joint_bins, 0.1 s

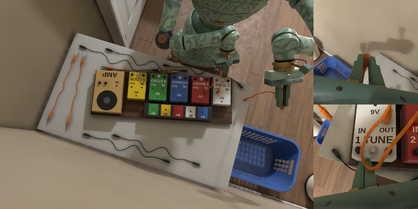R joints 79 11 -76 118 75 -121 -67, 486 49 857, 56 23 -80, 35 -94 -2, 0. L joints 113 30 -68 101 84 -130 -63, 662 187 1154, 85 28 -45, 32 -95 1, 12. Torso joints 196. Base. Camera 881 -228 1944, -17 -3 -98, -17 98 0

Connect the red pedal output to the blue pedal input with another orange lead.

128 128 129 126 127 130 126 12 128 128 128 128 128 128 128 0 128 128 128 128
